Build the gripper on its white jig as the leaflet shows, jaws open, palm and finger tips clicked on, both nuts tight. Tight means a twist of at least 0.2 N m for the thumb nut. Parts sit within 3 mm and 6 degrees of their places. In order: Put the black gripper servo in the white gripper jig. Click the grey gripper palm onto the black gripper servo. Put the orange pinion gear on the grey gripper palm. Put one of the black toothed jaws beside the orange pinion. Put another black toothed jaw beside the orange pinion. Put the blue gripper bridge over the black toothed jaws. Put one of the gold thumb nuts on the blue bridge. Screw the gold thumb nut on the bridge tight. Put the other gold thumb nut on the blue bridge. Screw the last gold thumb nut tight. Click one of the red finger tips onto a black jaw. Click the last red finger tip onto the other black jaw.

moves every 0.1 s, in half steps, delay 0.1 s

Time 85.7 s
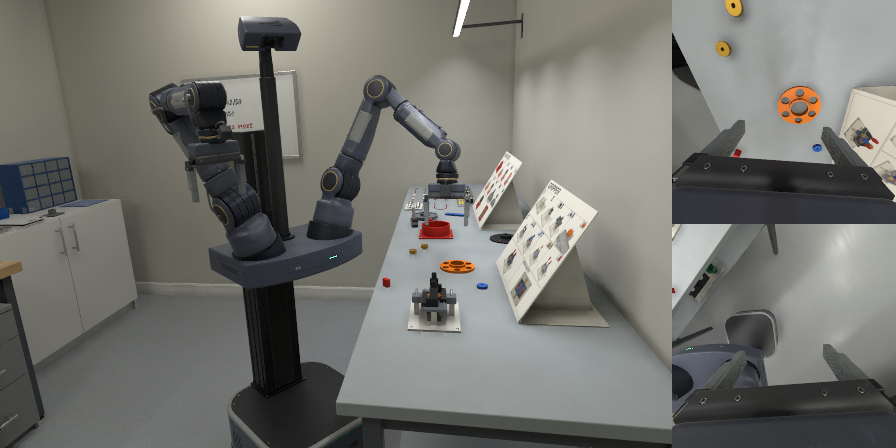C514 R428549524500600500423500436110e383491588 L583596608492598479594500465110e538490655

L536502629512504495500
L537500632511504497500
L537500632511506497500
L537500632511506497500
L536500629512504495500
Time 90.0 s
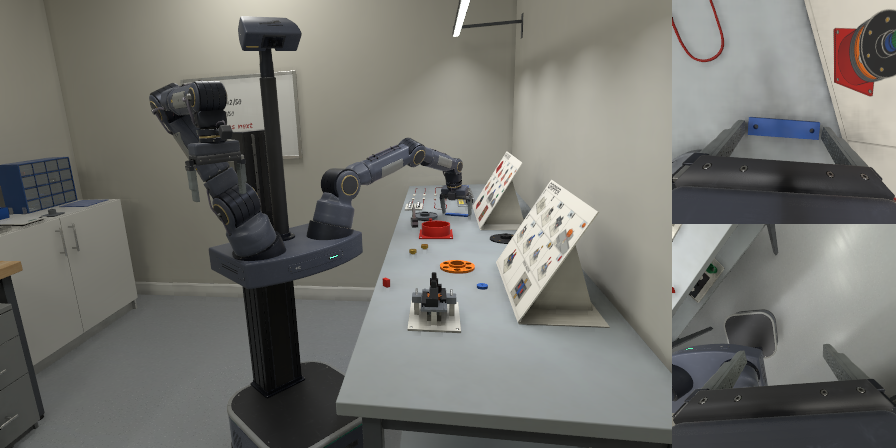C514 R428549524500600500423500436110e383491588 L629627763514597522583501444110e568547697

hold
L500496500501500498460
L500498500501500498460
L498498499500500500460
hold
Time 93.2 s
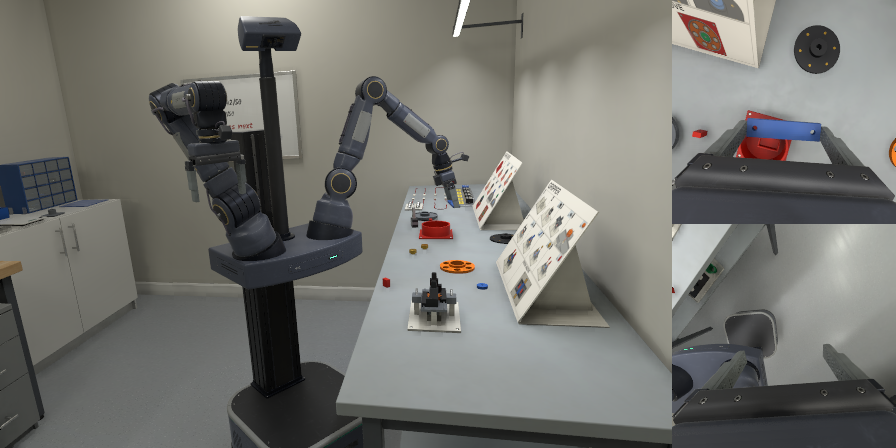C514 R428549524500600500423500436110e383491588 L606596680526596500498501400103e531490669

L461498367498538499500
L462500370500538500500
L463500372500538500500
L462498370499538502500
L460498369499538502500
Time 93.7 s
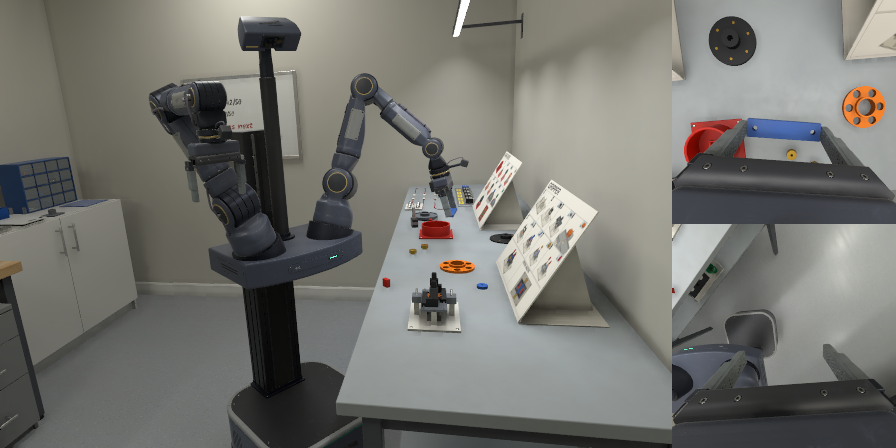C514 R428549524500600500423500436110e383491588 L595596642524596490460501408103e526487669

L461500371499538502500
L461500371498538499500
L460498373498538499500
L460498373497538501500
L463498372499536502500e549516462
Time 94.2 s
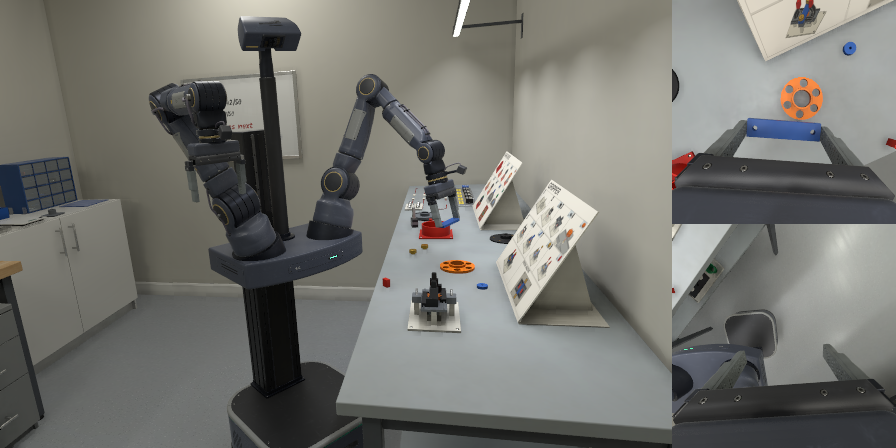C514 R428549524500600500423500436110e383491588 L584596608519597483431501427103e532489664

L460498369500538500500e554520453
L460498373498538499500
L459498371498538499500
L460498373500536500500
L460498373500538500500
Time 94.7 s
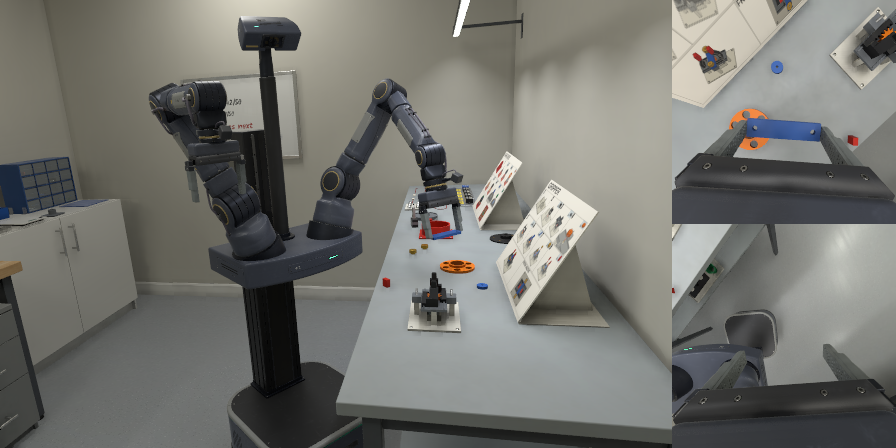C514 R428549524500600500423500436110e383491588 L574596573512597477411500455103e545494650

L459498375497538501500
L460498373497538501500
L460498373498538499500
L458498372500538500500
L459498375498538499500
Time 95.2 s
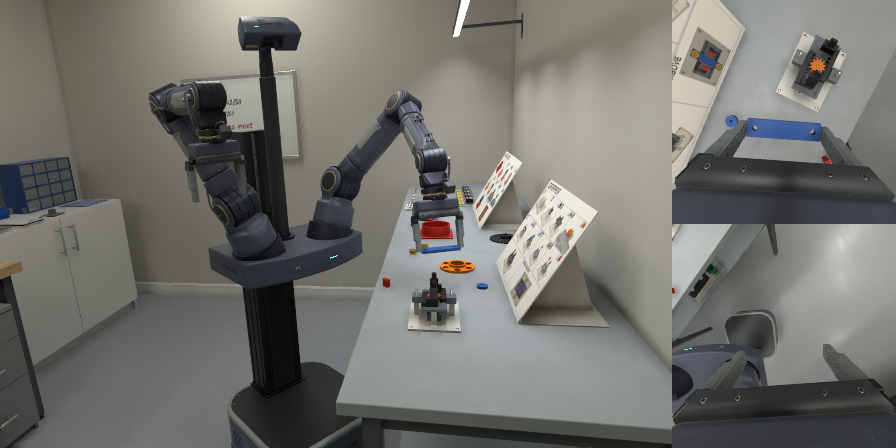C514 R428549524500600500423500436110e383491588 L563596539503597475401500488103e553505628

L460502378498538499500
L465512394498534499500
L474526416498528499500
L486540454498518499500
L496546487498508499500
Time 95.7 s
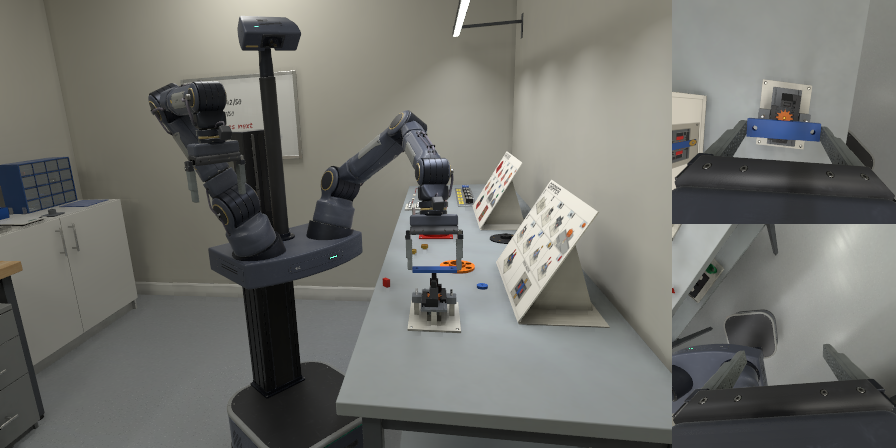C514 R428549524500600500423500436110e383491588 L554599513496597475401500517103e553520603

L501532503
L500518504
L501508503
L501506503
L501504503
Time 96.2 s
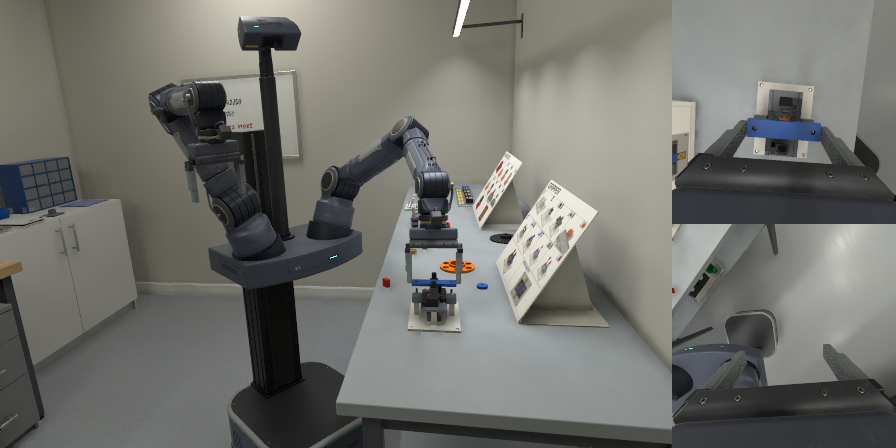C514 R428549524500600500423500436110e383491588 L554607511495597474402500520103e553524601

hold
L499500502
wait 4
L501498503
L502498505
hold
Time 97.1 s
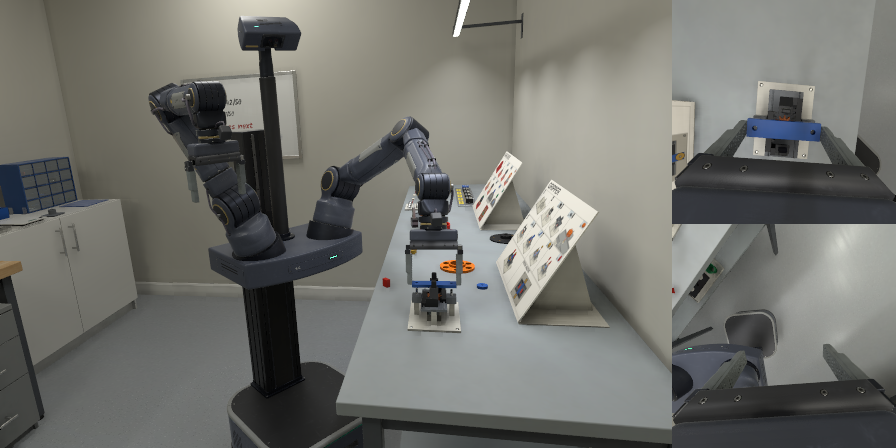C514 R428549524500600500423500436110e383491588 L554607511495597474402500520103e554525600

hold
hold
L499502502
L497504501499502502500e509512500
L497508501
L499508502
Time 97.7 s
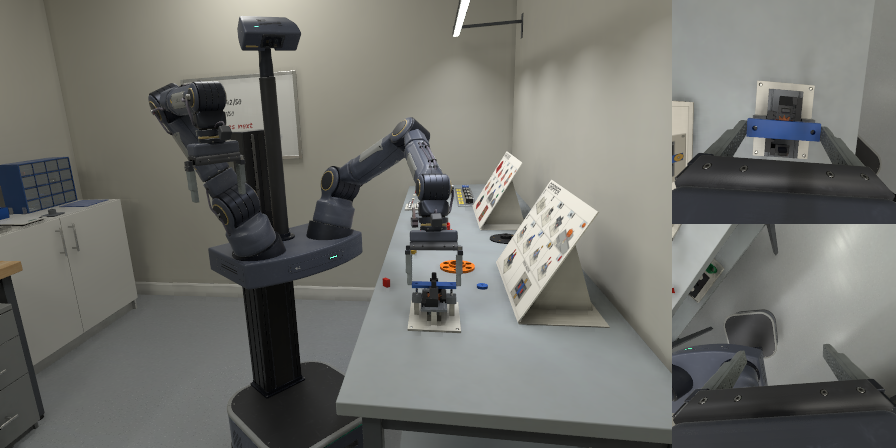C514 R428549524500600500423500436110e383491588 L554608511494596474402500521103e554525601

L499508502
L499506502
L499508502
L499508502
L499508502
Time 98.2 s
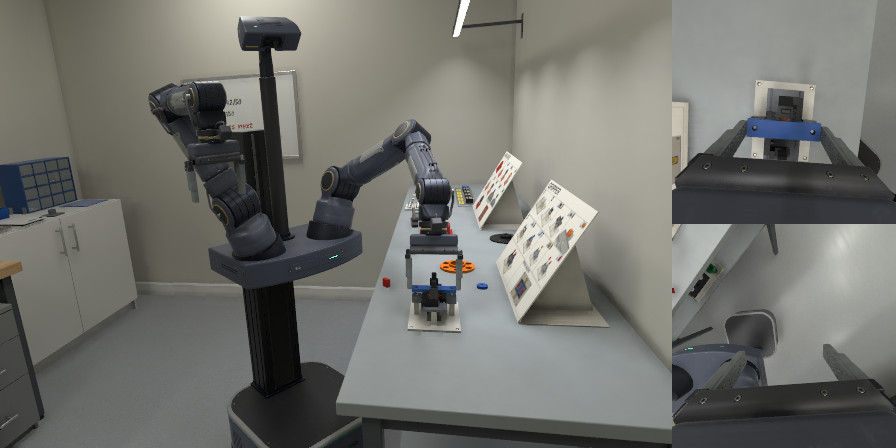C514 R428549524500600500423500436110e383491588 L553611511494596474402500521103e555527600

L501508503
L501508503
L501508503
L498506504
hold
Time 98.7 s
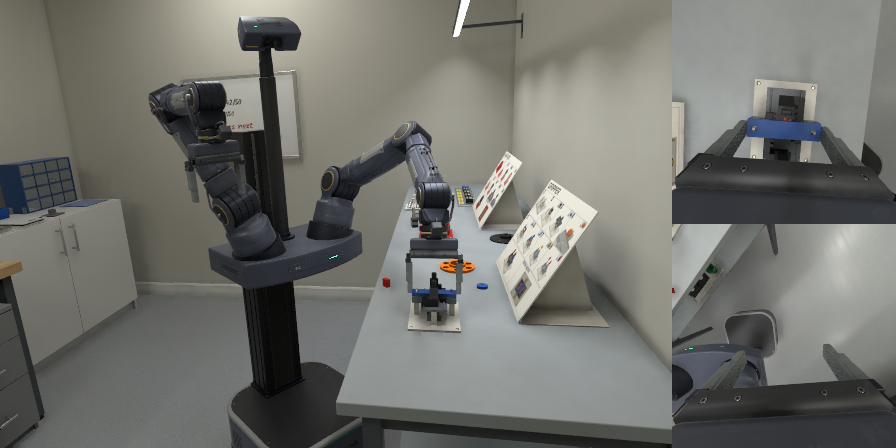C514 R428549524500600500423500436110e383491588 L554613511494596474402500521103e555528600

hold
L499500502
hold
L499500502500500500510
hold
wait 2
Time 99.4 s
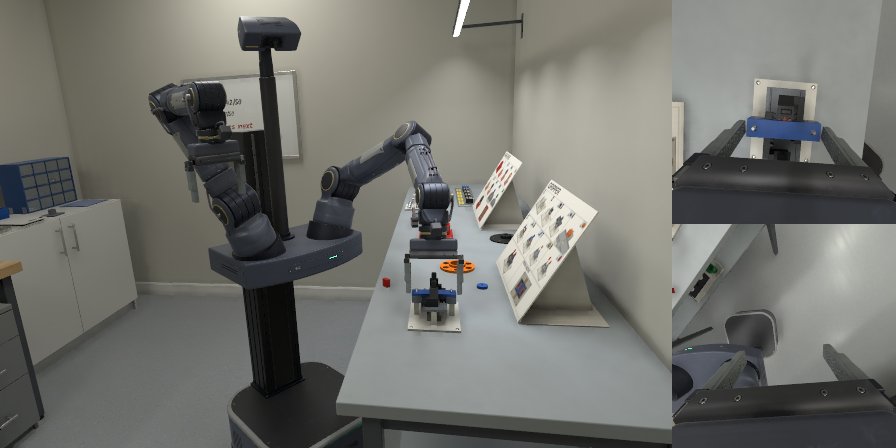C514 R428549524500600500423500436110e383491588 L553613511494596474402500521110e555528600

hold
hold
L501466503
L502436505
L502414522500500500500
L503420547504500500500
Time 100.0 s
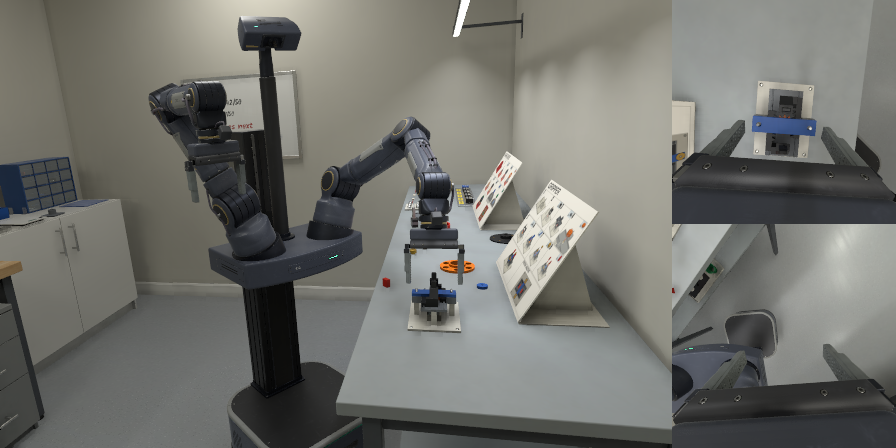C514 R428549524500600500423500436110e383491588 L554605512494596474402500521110e555525601

L510444584505498498500
L514476616507496499460
L518496634507496499460
L517502633507496499460
L517504633507496499500
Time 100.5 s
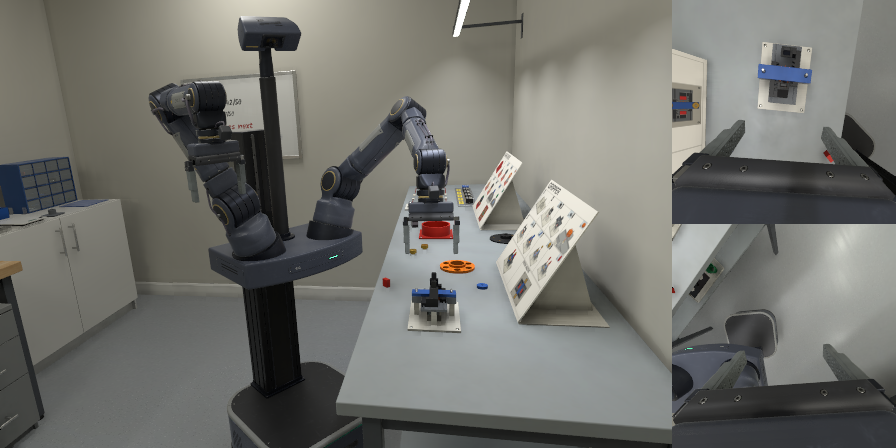C514 R428549524500600500423500436110e383491588 L557596538496598479402500519105e555510620

L517502633507496499460e493464596
L516502634507496499463
L517502633509496500500
L517502635509496500500
L515502632507496499500
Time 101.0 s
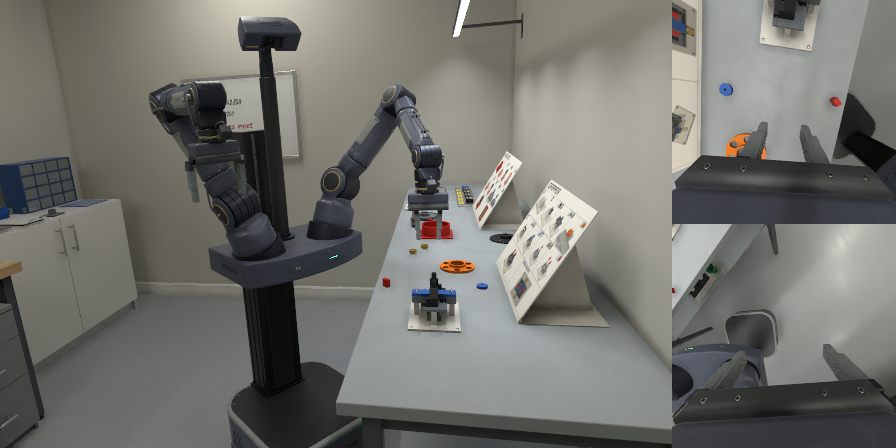C514 R428549524500600500423500436110e383491588 L562596572498599485401500515046e552499646

L516502634507496499500
L515500632507496499500
L516502634509496500500
L515502632509496500500
L517502631507496499500
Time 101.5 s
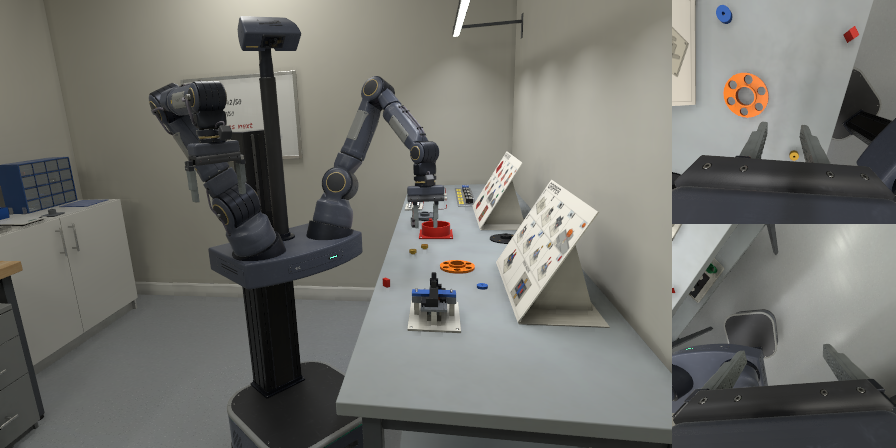C514 R428549524500600500423500437110e383491588 L566597607499600491401500511046e537491664

L517502633507496499500
L515508632507496499500
L514518625507498499500
L514544602507498499500
L510566573507496499500
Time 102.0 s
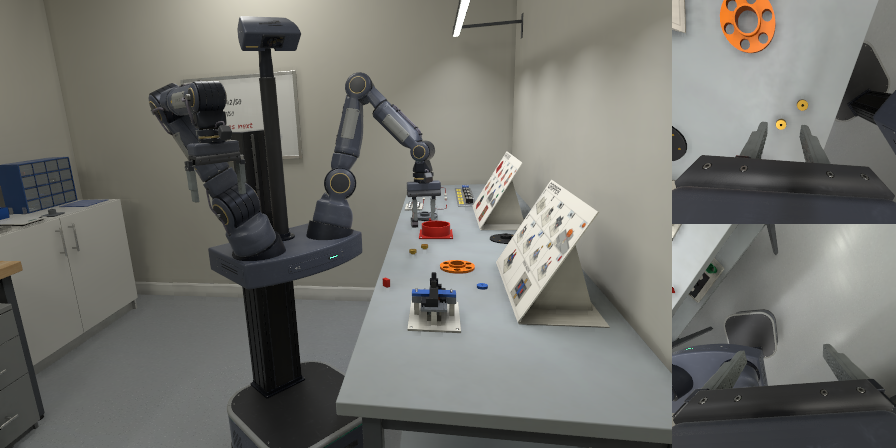C514 R428549524500600500423500436110e383491588 L571600641500600496400500508046e522487670

L505572539506496501500
L502560513504498500500
L499536502
hold
hold
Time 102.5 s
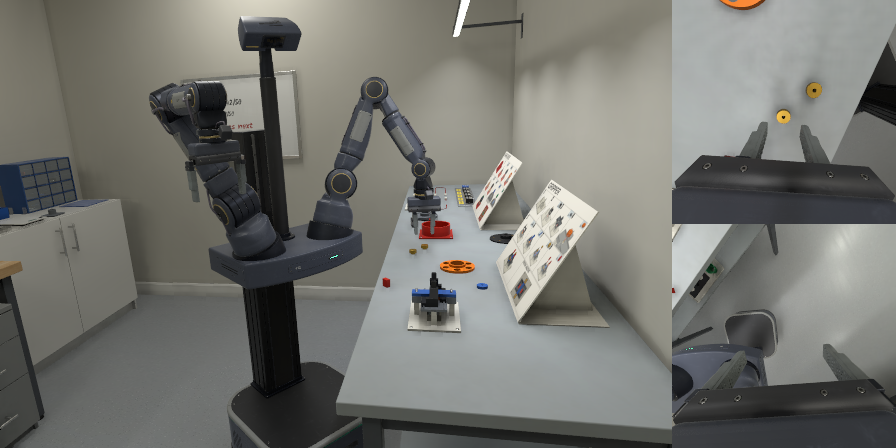C514 R428549524500600500423500436110e383491588 L572615648500600499400500506046e534491669

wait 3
L498500499
hold
hold
L500500500
hold
hold
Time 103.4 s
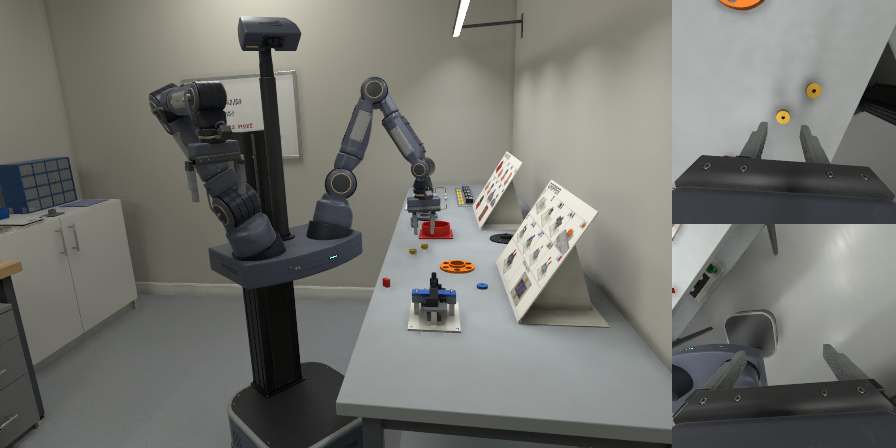C514 R428549524500600500423500436110e383491588 L572615647500600500400500506046e534491669

L501518498500502500500
L501538498500506500500
L501546498
L501542498500504500500
L500536500
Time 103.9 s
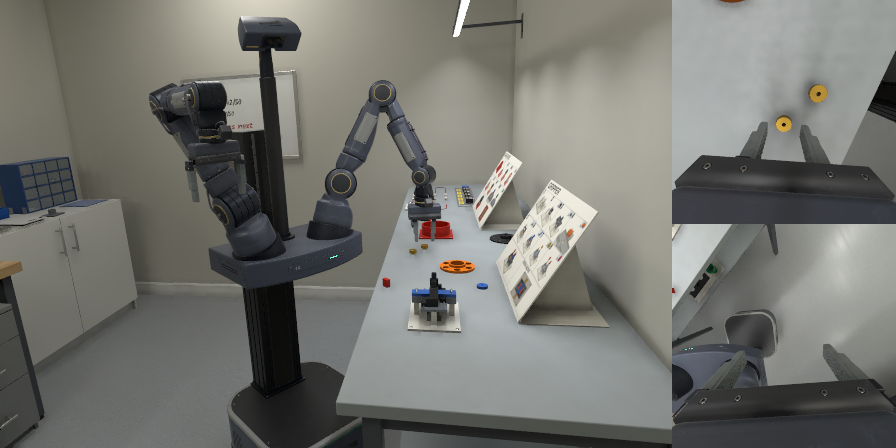C514 R428549524500600500423500436110e383491588 L572622647499600500400499509046e541494669

L500526500
L498514499
hold
hold
L499498502
L499498502501500498460
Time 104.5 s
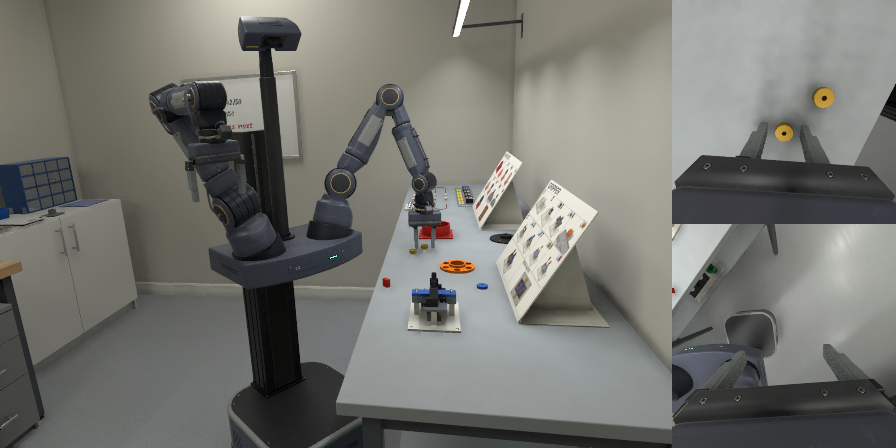C514 R428549524500600500423500436110e383491588 L572627647499600500400499509046e547497668

L499500502500500500460
L500500500500500500460
hold
L498498499500500500462
L497498501
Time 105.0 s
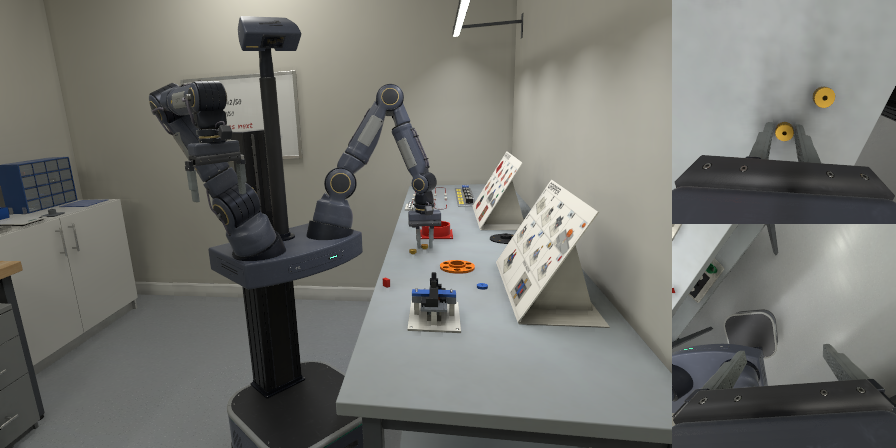C514 R428549524500600500423500436110e383491588 L572627647500600500400500509025e547497667

hold
hold
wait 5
L500466500
L500430500
L499396502501498498500
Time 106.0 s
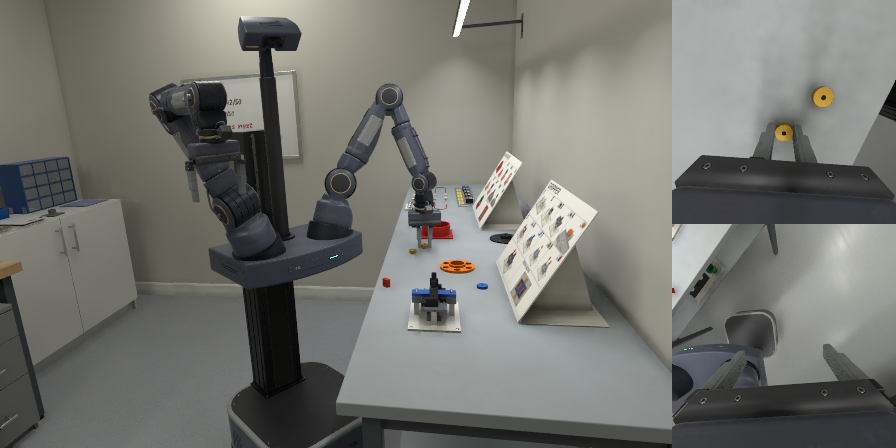C514 R428549524500600500423500436110e383491588 L572625647499600500400499509025e544496668

L497380494500496500500
L489390456499494502500
L483416417499494502500
L478452387500494500500
L473480371500494500500
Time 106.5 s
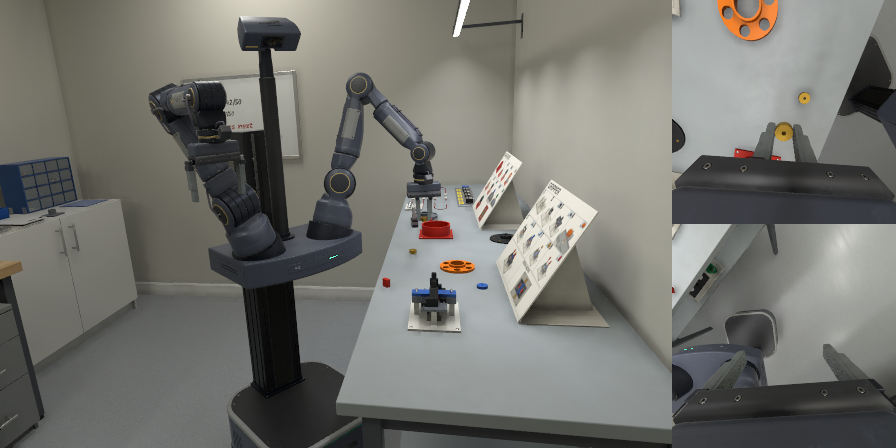C514 R428549524500600500423500437110e383491588 L570598638500600500400500506025e522487670

L472496368499494502500
L473500366499494502500
L473500366498494499500e585530454
L472500364498494499500
L472498368498494499500
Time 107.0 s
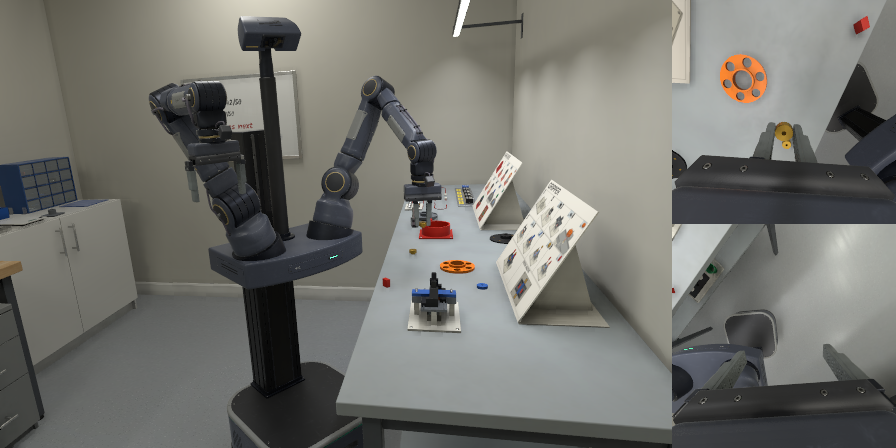C514 R428549524500600500423500436110e383491588 L563596604500600501400500500025e539492662

L470498367498494499500
L471498365500494500500
L472498368499494502500
L471498370498494499500
L472498368498494499500
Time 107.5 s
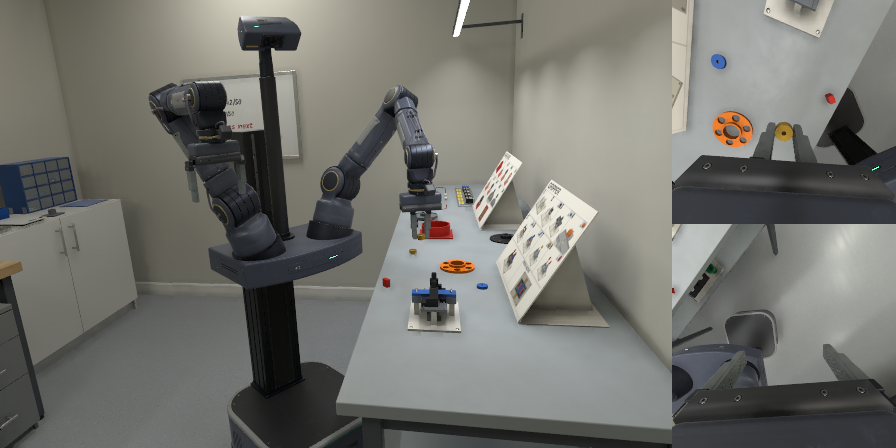C514 R428549524500600500423500436110e383491588 L555596568500600501400500495025e553502638

L472498368498494499500
L473498371498494499500
L473498371498494499500
L473502371498494499500e470566389
L476512386498494499500
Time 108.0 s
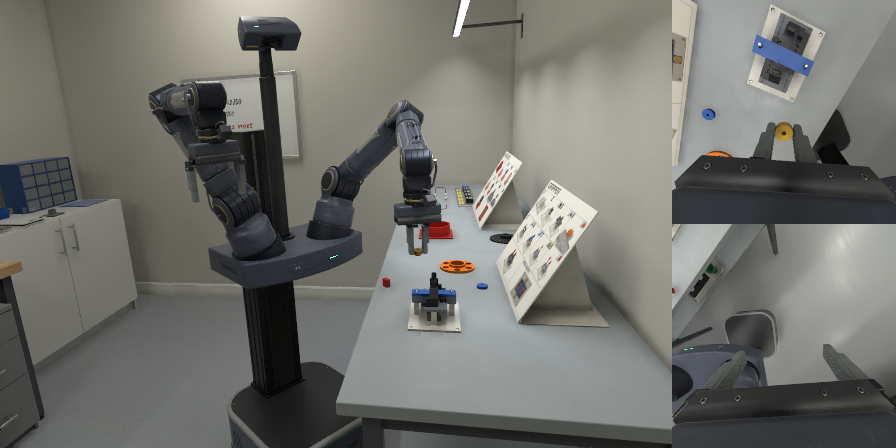C514 R428549524500600500423500436110e383491588 L548596533500600501401500489025e551514608

L481524407
L490540445498498499500
L499548484
L504534502
L503518504
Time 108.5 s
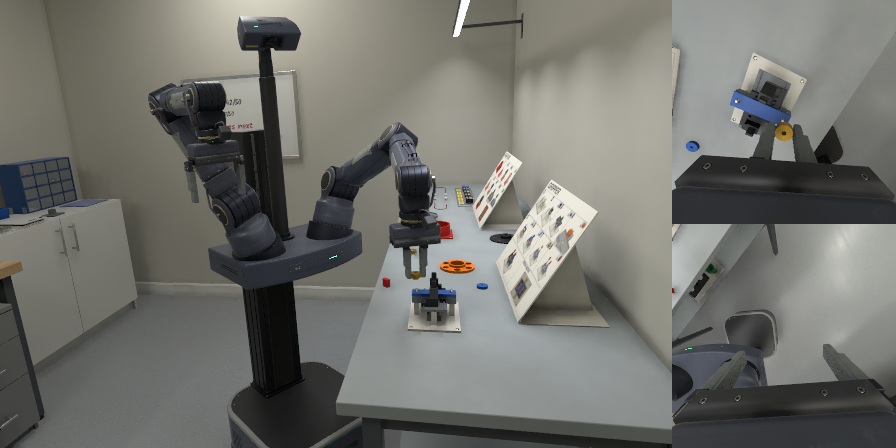C514 R428549524500600500423500436110e383491588 L543604513500600501401500486025e544528589

L501508503
L501506503
L501504503
L501502503
hold
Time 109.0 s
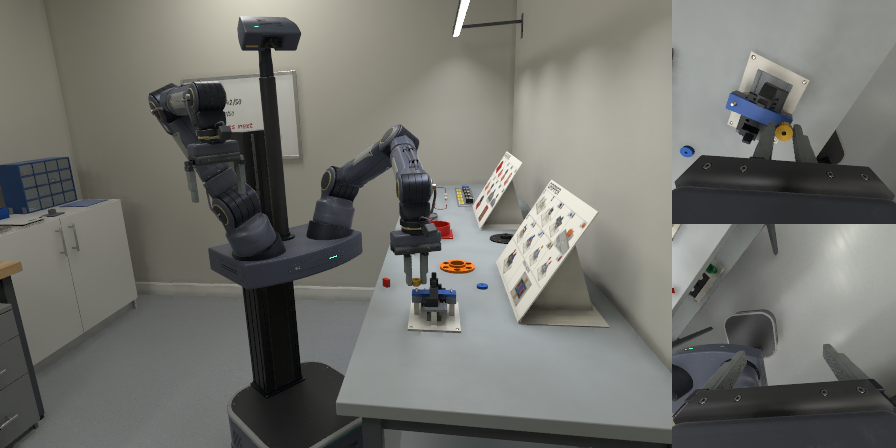C514 R428549524500600500423500437110e383491588 L543607513500600500401500486025e544530589

hold
hold
hold
L500498504
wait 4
L501502503
L501506503
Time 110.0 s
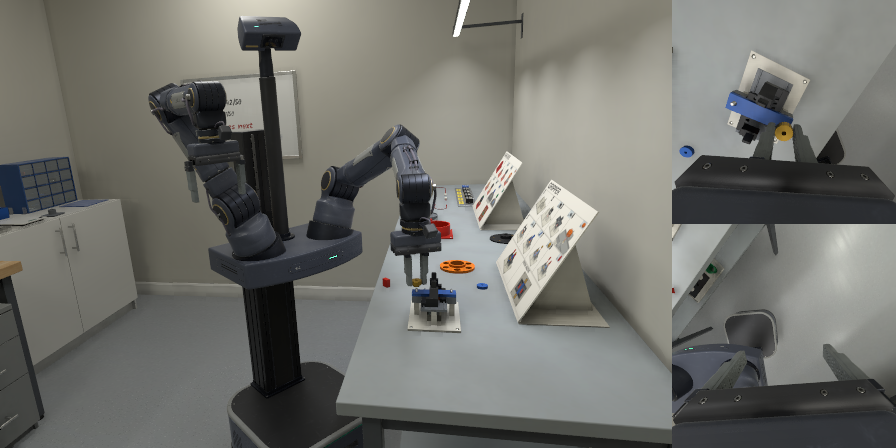C514 R428549524500600500423500436110e383491588 L543607513500600500401500486025e545529589

L500508504
L500508504
L501508503
L501506503499500502500
hold
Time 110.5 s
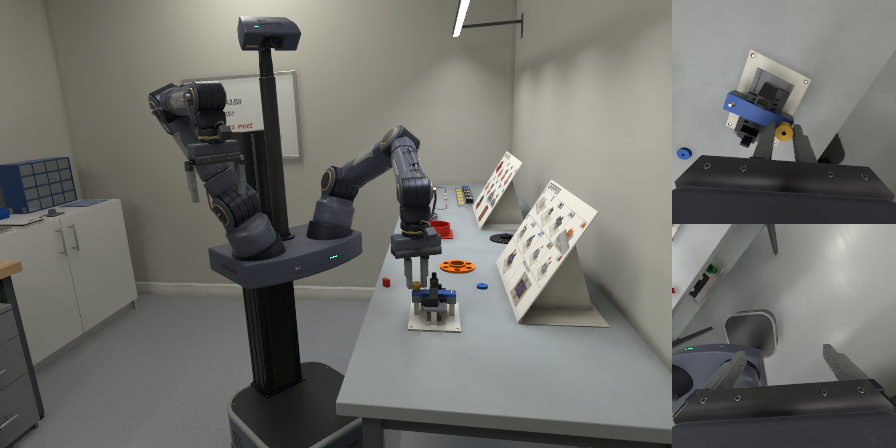C514 R428549524500600500423500436110e383491588 L544610513500600500401500486025e545530589

hold
hold
L499500502500548500500
L499500502500598500500
L499498502500618500500e517520502
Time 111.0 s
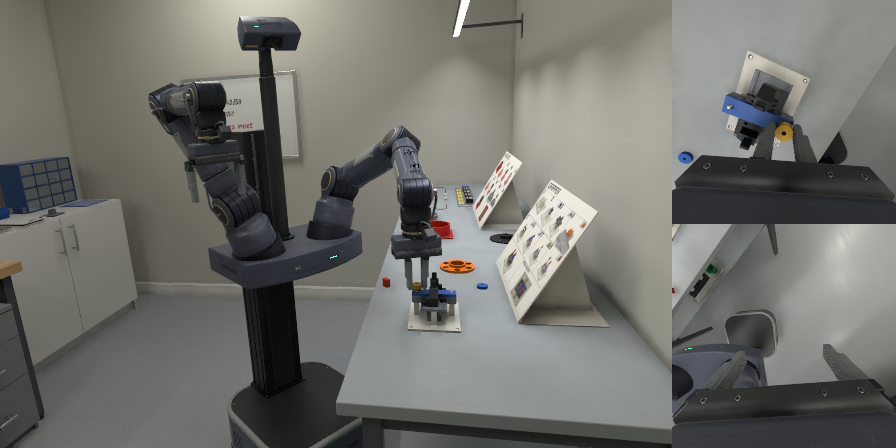C514 R428549524500600500423500436110e383491588 L544610513500600500400500499025e546531589

L501498503499622502500
L501498503499624502500
L499500502500622500500
L499500502500624500500
L499500502500620500500
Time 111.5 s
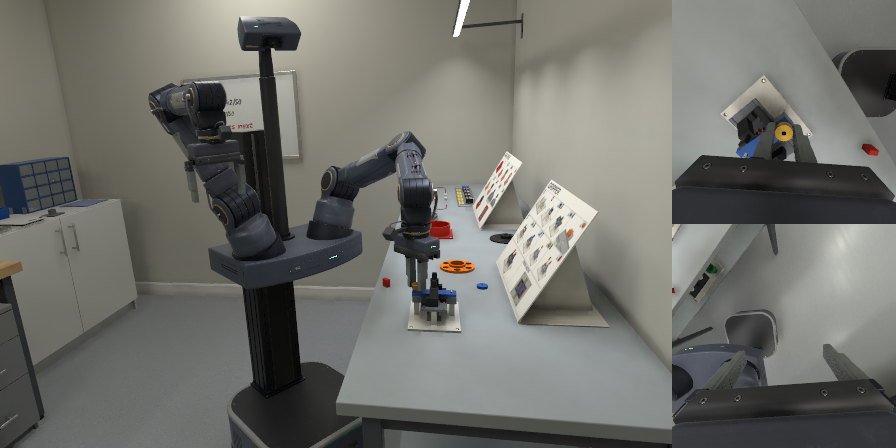C514 R428549524500600500423500436110e383491588 L544610513500600500454500589025e549535590

L501500503500622500500e514520503
L501500503500622500500
L501500503500620500500
L499500502500624500500
L499500502500624500500
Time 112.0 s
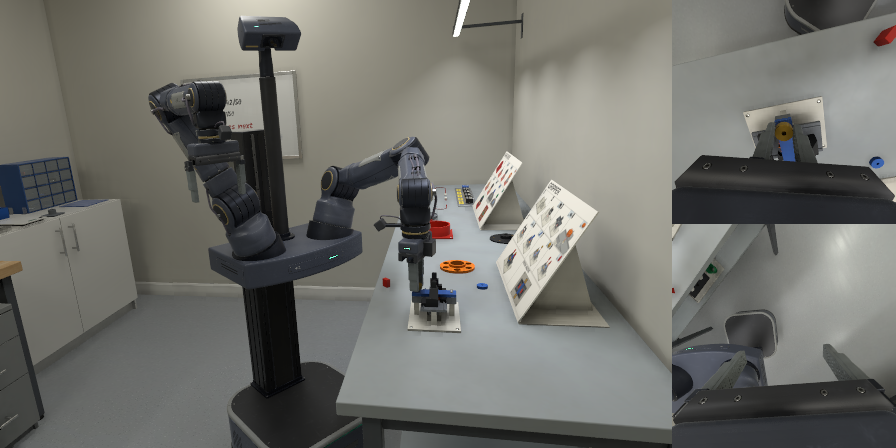C514 R428549524500600500423500436110e383491588 L543610513500600500557500582025e552539590

L499500502500614500500e509518500
L499500502500572500500
L501498503500530500500
hold
hold
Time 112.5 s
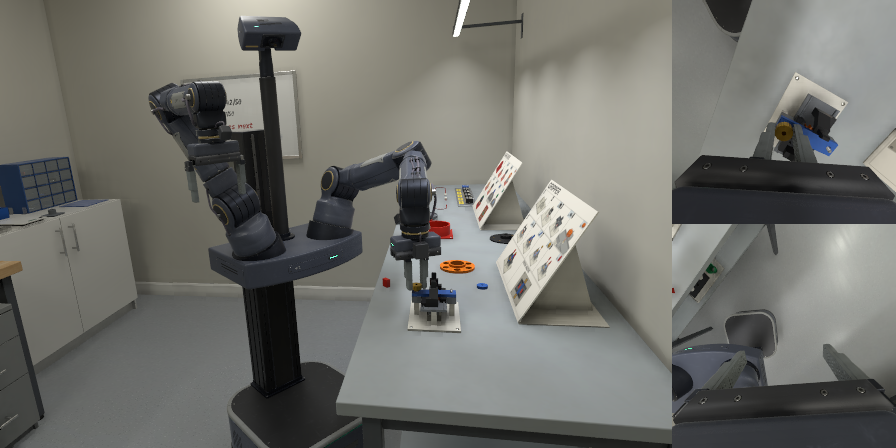C514 R428549524500600500423500436110e383491588 L543610513501600500598499519025e554541591

L499500502500500500510
L499500502500500500509
hold
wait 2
L501498503
L501498503500492500500
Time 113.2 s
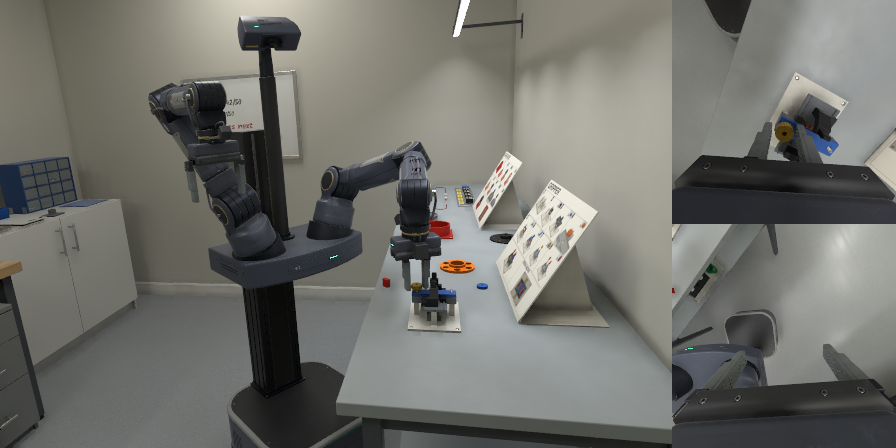C514 R428549524500600500423500436110e383491588 L543610513500600500598500519034e554541590

L501498503500454500500
L499498502500412500500
L499496502500390500500
L499498502498388499500e496492500
L502498501498384499500
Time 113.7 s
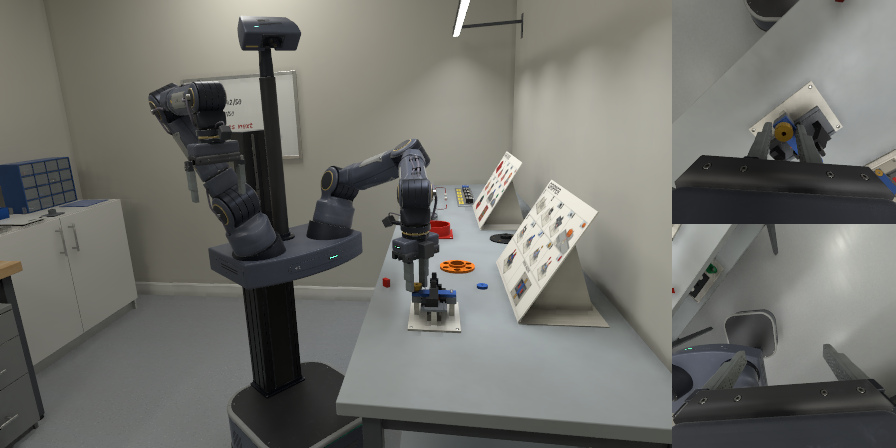C514 R428549524500600500423500436110e383491588 L543610513500600501576499565034e552539590

L501498503500386500500
L499498502500386500500
L499498502500388500500
L499498502500386500500
L501498503500388500500e493490501
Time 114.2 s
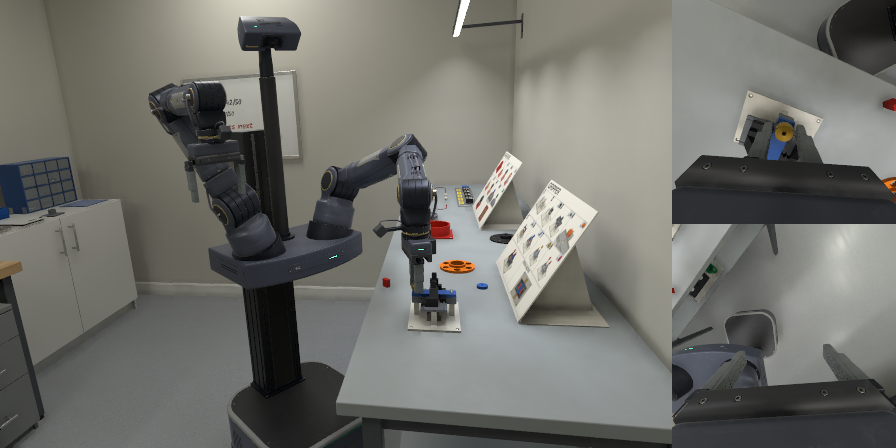C514 R428549524500600500423500436110e383491588 L543610513500600500481500598034e550536590

L501498503498384499500
L501498503498384499500
L498498504500386500500
L498498504500388500500e490492497
L499498502500388500500
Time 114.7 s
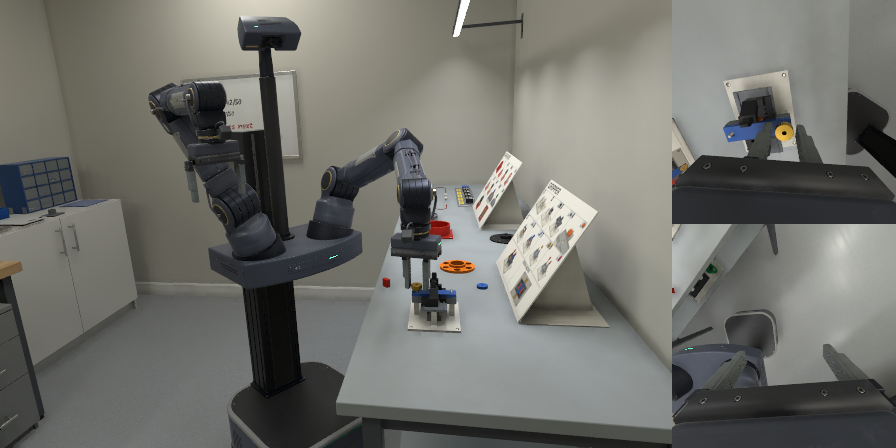C514 R428549524500600500423500436110e383491588 L544610513500600500406500534034e547532590

L501498503500384500500
L501498503500384500500
L499498502499386502500
L499500502499386502500
L501498503500386500500
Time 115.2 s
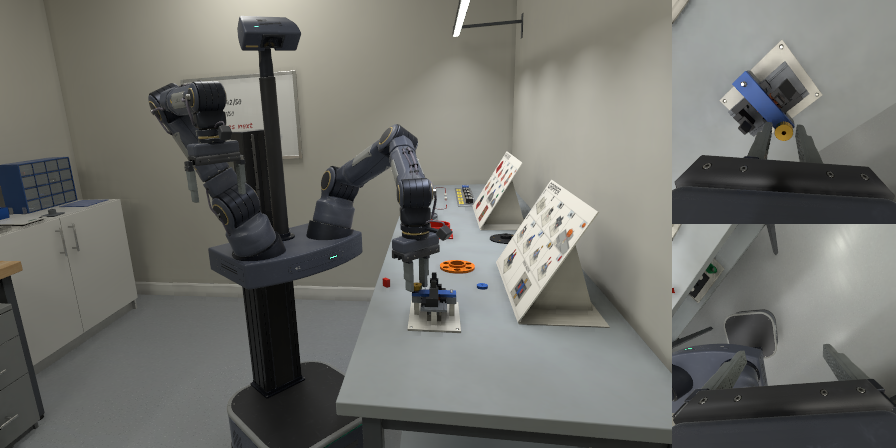C514 R428549524500600500423500436110e383491588 L544610513500600500423500437034e543529589

L501498503499388497500e486490497
L501498503498388499500
L501498503500386500500
L499498502500384500500
L497498501500388500500
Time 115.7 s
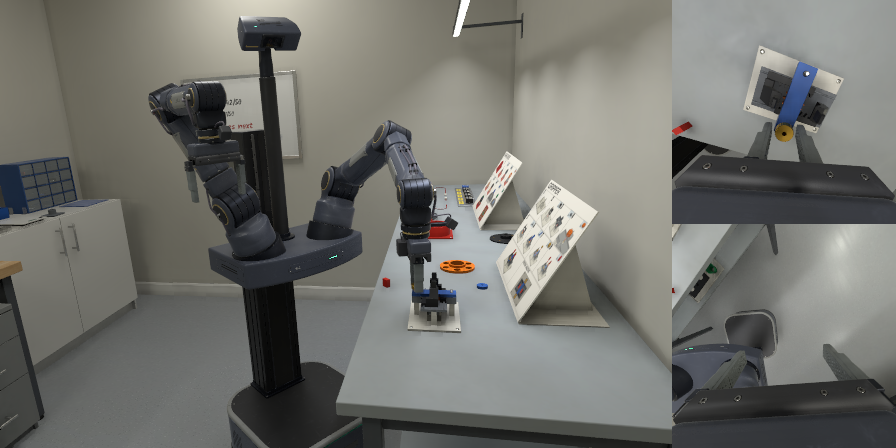C514 R428549524500600500423500436110e383491588 L544610513500600500515500401034e539526588

L501498503500386500500
L501498503500386500500
L501498503498394499488e486494497
L499498502498432499500
hold
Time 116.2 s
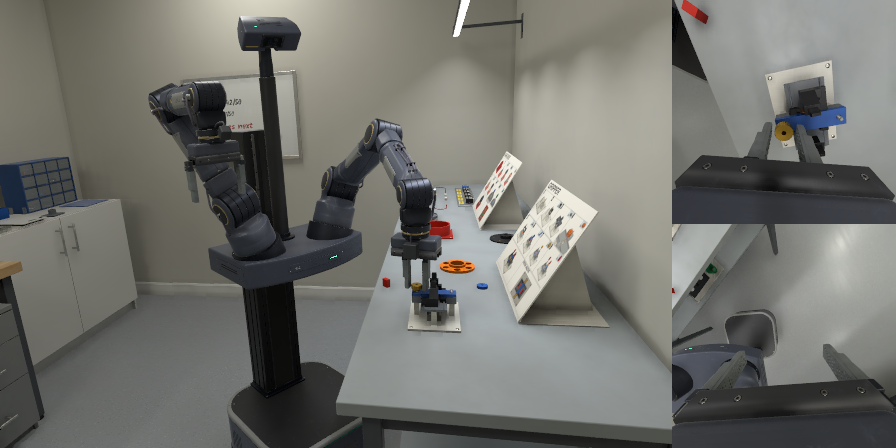C514 R428549524500600500423500436110e383491588 L544610513500600500592500460034e533523586

L499500502500496500500
hold
hold
L500500504500508500500
L500500504500546500495
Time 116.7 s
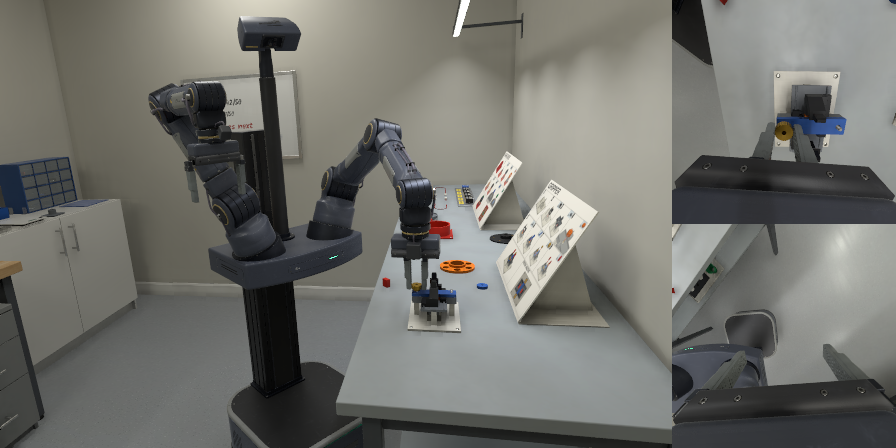C514 R428549524500600500423500436110e383491588 L544610513500600500596500472025e532523586

L501500503500588500500
L501500503500612500500
L501500503500614500500
L501500503500616500500
L501500503502616501500
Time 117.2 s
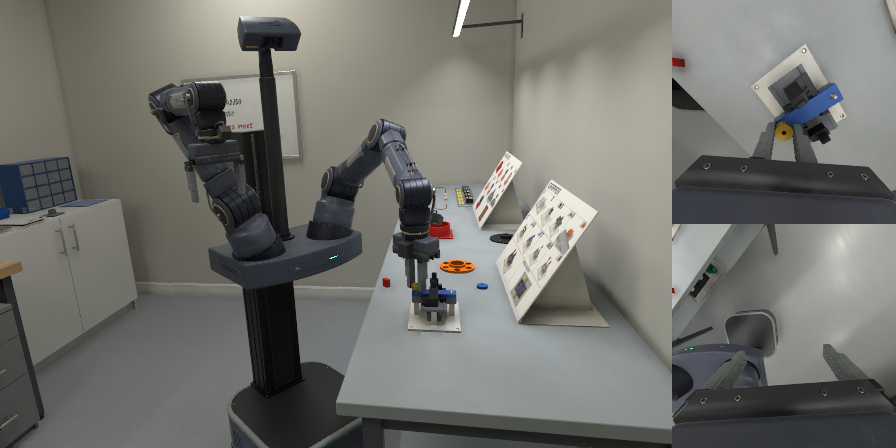C514 R428549524500600500423500436110e383491588 L543610513501600500553499415025e536524587

L501500503500612500500e527516505
L501500503500612500500
L501500503500614500500
L501500503500614500500
L501500503500614500500
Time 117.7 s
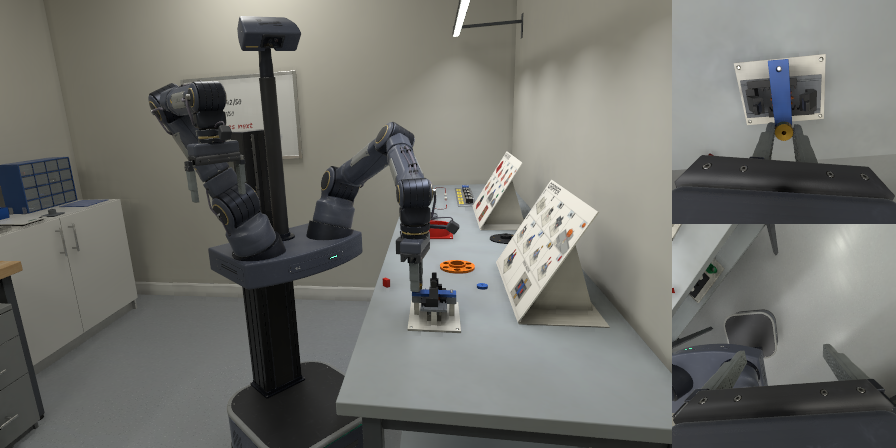C514 R428549524500600500423500436110e383491588 L544610514500600500453500412025e542528588

L501500503500614500500
L499500502500614500500
L499500502500616500500e520522501
L499500502500614500500
L501500503500616500500
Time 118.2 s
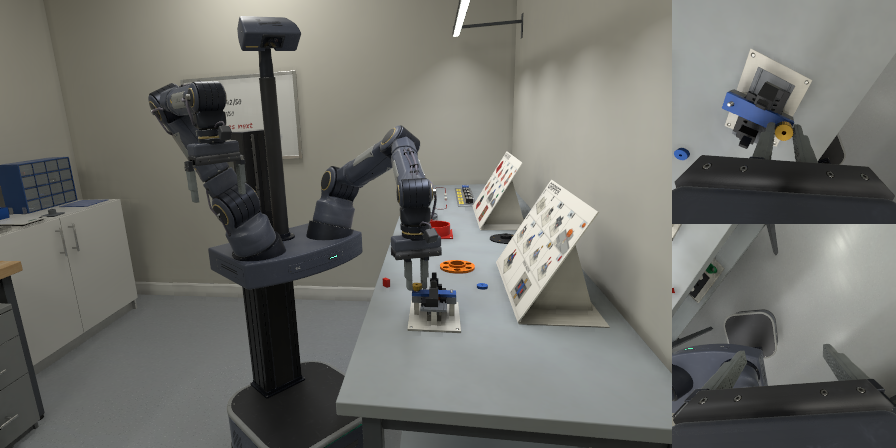C514 R428549524500600500423500436110e383491588 L544610514500600500400500495025e546531589

L501500503500612500500
L499500502500614500500
L499500502500614500500
L499500502500616500500e513520500
L499500502500614500500
